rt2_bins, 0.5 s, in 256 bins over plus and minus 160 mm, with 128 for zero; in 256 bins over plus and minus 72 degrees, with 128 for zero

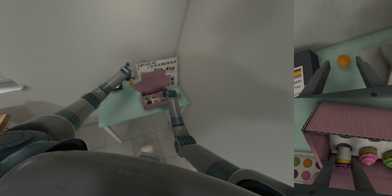R 745 6 66, 62 29 -73, -42 91 0, 41. L 818 336 116, 54 16 -82, 30 -96 1, 69. Base. Head 11 54. Camera 128 16 825, 57 11 -82, 20 -98 0

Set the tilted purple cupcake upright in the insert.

0 125 126 130 137 107 127 174 128 128 128 128 128 128 117 128 128 128 128 128
